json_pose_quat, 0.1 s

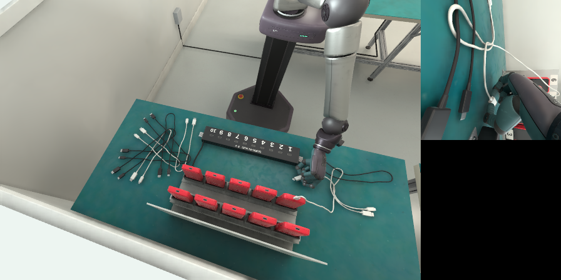R 686 225 0, 39 -54 -75, 86 50 9, 5, tips 16 33 105, 18 62 107, 7 44 65, -10 42 58, -21 41 52. Base. Camera 985 17 754, -41 -21 -89, -35 93 -6
{"arm": {"position": [0.686, 0.225, 0.000], "rotation": [0.326, 0.481, 0.802, -0.139], "gripper": 0.005, "thumb": [0.016, 0.033, 0.105], "index": [0.018, 0.062, 0.107], "middle": [0.007, 0.044, 0.065], "ring": [-0.010, 0.042, 0.058], "little": [-0.021, 0.041, 0.052]}, "base": [0.000, 0.000, 0.000]}

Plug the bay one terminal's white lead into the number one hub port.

{"arm": {"position": [0.686, 0.224, 0.016], "rotation": [0.326, 0.480, 0.803, -0.139], "gripper": 0.002, "thumb": [0.018, 0.034, 0.105], "index": [0.019, 0.059, 0.106], "ring": [-0.010, 0.042, 0.057], "little": [-0.021, 0.041, 0.053]}}
